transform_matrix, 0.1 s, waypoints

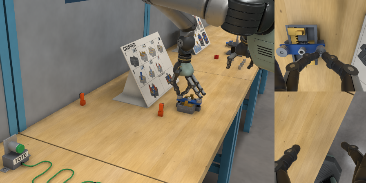R 501 -249 144, 35 -17 -92, -44 -90 0, 89, tips 0 -54 146, 23 103 129, 0 53 147, -23 102 129. L 474 126 72, 1 1 -100, 85 53 1, 3, tips 0 12 145, 23 -101 130, 0 -9 145, -23 -101 130. Base. Camera -632 969 619, 81 -45 -37, -47 -88 4
right matrix: 0.826 -0.443 0.347 0.501 -0.407 -0.896 -0.175 -0.249 0.389 0.003 -0.921 0.144; gripper: 0.089; thumb: 0.000 -0.054 0.146; index: 0.023 0.103 0.129; middle: 0.000 0.053 0.147; ring: -0.023 0.102 0.129
left matrix: -0.531 0.848 0.008 0.474 0.848 0.530 0.011 0.126 0.005 0.013 -1.000 0.072; gripper: 0.003; thumb: 0.000 0.012 0.145; index: 0.023 -0.101 0.130; middle: 0.000 -0.009 0.145; ring: -0.023 -0.101 0.130
base: 0.000 0.000 0.000

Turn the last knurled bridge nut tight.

right matrix: 0.833 -0.433 0.345 0.501 -0.397 -0.901 -0.174 -0.248 0.386 0.008 -0.922 0.144; thumb: 0.000 -0.054 0.145; index: 0.023 0.102 0.129; middle: 0.000 0.052 0.147; ring: -0.023 0.103 0.129
left matrix: 0.176 0.984 0.014 0.474 0.984 -0.176 0.017 0.130 0.019 0.010 -1.000 0.066; gripper: 0.008; index: 0.023 -0.103 0.129; middle: 0.000 -0.014 0.150; ring: -0.023 -0.103 0.129
